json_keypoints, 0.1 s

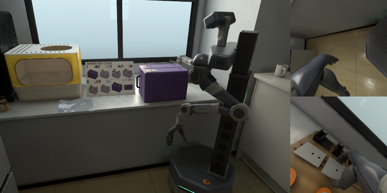R 587 -657 721, 0 0 -100, 73 -69 0, 55, tips 15 10 124, 24 80 126, 6 80 125, -10 41 58, -21 40 53. L 127 305 596, -44 26 -86, -90 -4 44, 96, tips 15 12 123, 21 -106 124, 4 -106 125, -13 -107 122, -28 -104 102. Base. Camera -208 1329 1392, 46 -79 -41, -86 -51 3
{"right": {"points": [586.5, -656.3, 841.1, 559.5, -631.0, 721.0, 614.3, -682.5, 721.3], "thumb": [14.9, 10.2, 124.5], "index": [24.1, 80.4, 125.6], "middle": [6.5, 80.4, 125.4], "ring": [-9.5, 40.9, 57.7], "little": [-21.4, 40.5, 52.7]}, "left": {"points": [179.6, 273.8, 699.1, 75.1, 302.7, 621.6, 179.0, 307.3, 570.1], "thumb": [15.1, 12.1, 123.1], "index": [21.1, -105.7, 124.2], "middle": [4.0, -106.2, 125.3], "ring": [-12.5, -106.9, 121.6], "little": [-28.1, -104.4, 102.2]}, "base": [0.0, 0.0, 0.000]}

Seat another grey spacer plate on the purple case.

{"right": {"points": [586.0, -656.5, 854.3, 564.4, -636.2, 734.2, 608.3, -677.5, 734.5], "thumb": [15.4, 25.6, 123.3], "index": [23.5, 73.3, 125.1], "middle": [6.3, 72.1, 123.9], "ring": [-10.5, 41.8, 55.9], "little": [-21.2, 41.0, 51.8]}, "left": {"points": [179.5, 273.8, 699.2, 75.1, 302.7, 621.5, 179.0, 307.3, 570.2]}, "base": [-0.1, 0.0, 0.000]}
